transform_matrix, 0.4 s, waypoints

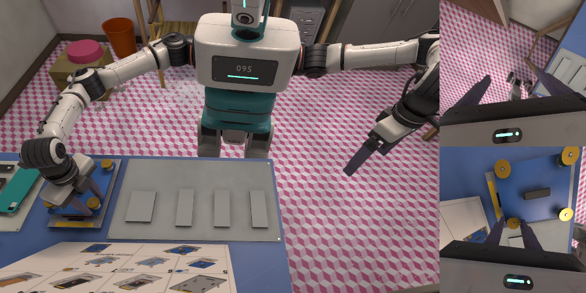R 547 -407 69, 0 0 -100, -97 23 0, 44. L 399 354 217, 0 0 -100, 58 -81 0, 128. Base. Camera 797 -23 743, -60 -4 -80, -10 99 3
right matrix: -0.228 -0.974 -0.002 0.547 -0.974 0.228 -0.001 -0.407 0.002 0.001 -1.000 0.069; gripper: 0.044
left matrix: 0.815 0.579 -0.003 0.399 0.579 -0.815 -0.001 0.354 -0.003 -0.001 -1.000 0.217; gripper: 0.128
base: 0.000 0.000 0.000

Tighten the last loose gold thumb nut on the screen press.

right matrix: -0.039 -0.999 -0.002 0.548 -0.999 0.039 -0.002 -0.416 0.002 0.002 -1.000 0.087
left matrix: 0.815 0.579 -0.004 0.398 0.579 -0.815 -0.001 0.354 -0.004 -0.001 -1.000 0.216
